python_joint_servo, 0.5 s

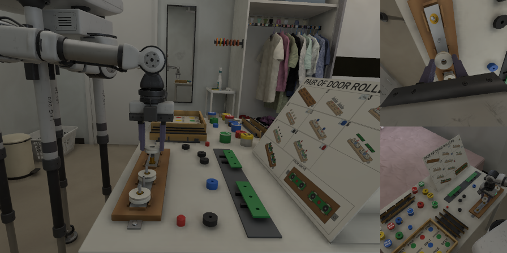R joints 99 97 -92 121 -86 85 -84, 566 -258 68, 0 -1 -100, 96 27 0, 40. Torso joints 557. Base. Camera 792 -794 274, -22 94 -25, 97 23 4
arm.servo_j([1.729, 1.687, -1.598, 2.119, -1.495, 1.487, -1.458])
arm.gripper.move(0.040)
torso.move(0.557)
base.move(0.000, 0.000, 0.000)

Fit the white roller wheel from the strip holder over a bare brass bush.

arm.servo_j([1.726, 1.672, -1.627, 2.120, -1.524, 1.469, -1.454])
arm.gripper.move(0.031)
